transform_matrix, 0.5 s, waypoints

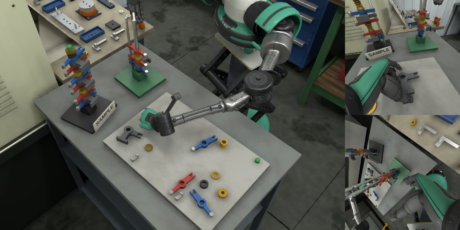R 404 -236 247, -2 99 -17, 40 -15 -90, 96, tips 15 -12 123, 21 106 124, 4 106 125, -13 107 122, -28 104 102. L 564 189 50, -42 -22 -88, -47 88 0, 58, tips 15 3 124, 15 -96 126, 7 -43 74, -10 -40 66, -21 -39 59. Base. Camera 918 925 1079, -31 -55 -77, -86 50 -1
right matrix: 0.915 0.403 -0.019 0.404 0.084 -0.146 0.986 -0.236 0.394 -0.904 -0.167 0.247; gripper: 0.096; thumb: 0.015 -0.012 0.123; index: 0.021 0.106 0.124; middle: 0.004 0.106 0.125; ring: -0.013 0.107 0.122; little: -0.028 0.104 0.102
left matrix: -0.777 -0.467 -0.422 0.564 -0.411 0.884 -0.221 0.189 0.477 0.001 -0.879 0.050; gripper: 0.058; thumb: 0.015 0.003 0.124; index: 0.015 -0.096 0.126; middle: 0.007 -0.043 0.074; ring: -0.010 -0.040 0.066; little: -0.021 -0.039 0.059
base: 0.000 0.000 0.000

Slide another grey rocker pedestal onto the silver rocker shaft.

right matrix: 0.915 0.403 -0.019 0.404 0.085 -0.146 0.986 -0.236 0.395 -0.903 -0.167 0.247
left matrix: -0.778 -0.468 -0.419 0.564 -0.412 0.884 -0.221 0.190 0.474 0.000 -0.880 0.038; thumb: 0.015 0.003 0.125; index: 0.015 -0.096 0.125
